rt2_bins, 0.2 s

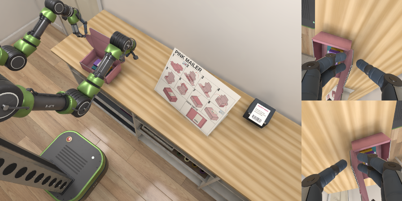R 664 -161 172, 0 33 -95, -98 20 7, 19, tips 0 -18 144, 12 18 146, -12 18 146. L 664 157 172, 1 -33 -95, 98 21 -7, 19, tips 0 17 143, 12 -19 145, -12 -18 145. Base. Camera 104 -732 1117, 38 27 -88, 57 -82 0

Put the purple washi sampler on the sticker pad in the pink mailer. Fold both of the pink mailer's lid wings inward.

0 128 137 125 128 129 127 206 128 125 129 128 129 129 128 130 129 127 119 125 129 128 127 221 128 128 128 128 128 129 128 128 128 128 128 128
